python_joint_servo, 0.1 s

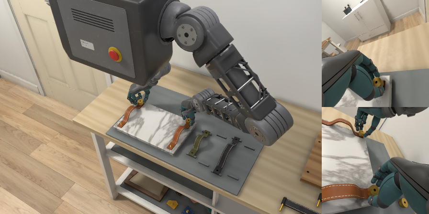R joints -11 52 -55 118 12 -31 10, 220 -122 55, 0 0 -100, 55 83 0, 31, tips 13 24 124, 24 70 126, 6 70 125, -10 42 61. L joints 53 21 -116 100 66 -93 -146, 219 132 55, 0 0 -100, 50 -86 0, 25, tips 19 -28 123, 23 -65 124, 6 -69 125, -10 -43 56. Torso joints 553. Base. Camera -665 -621 1094, 59 43 -69, 54 -84 -6
right.servo_j([-0.187, 0.914, -0.966, 2.062, 0.211, -0.544, 0.167])
right.gripper.move(0.031)
right.move_thumb(0.013, 0.024, 0.124)
right.move_index(0.024, 0.070, 0.126)
right.move_middle(0.006, 0.070, 0.125)
right.move_ring(-0.010, 0.042, 0.061)
left.servo_j([0.928, 0.367, -2.033, 1.738, 1.151, -1.630, -2.544])
left.gripper.move(0.025)
left.move_thumb(0.019, -0.028, 0.123)
left.move_index(0.023, -0.065, 0.124)
left.move_middle(0.006, -0.069, 0.125)
left.move_ring(-0.010, -0.043, 0.056)
torso.move(0.553)
base.move(0.000, 0.000, 0.000)

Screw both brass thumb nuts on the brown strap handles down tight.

right.servo_j([0.051, 0.975, -1.152, 2.020, 0.650, -0.510, -0.315])
right.gripper.move(0.020)
right.move_thumb(0.015, 0.030, 0.124)
right.move_index(0.024, 0.064, 0.126)
right.move_middle(0.006, 0.065, 0.125)
right.move_ring(-0.010, 0.041, 0.066)
left.servo_j([0.888, 0.433, -1.938, 1.718, 1.232, -1.575, -2.403])
left.move_thumb(0.014, -0.025, 0.124)
left.move_index(0.023, -0.067, 0.126)
left.move_middle(0.006, -0.064, 0.125)
left.move_ring(-0.010, -0.041, 0.066)
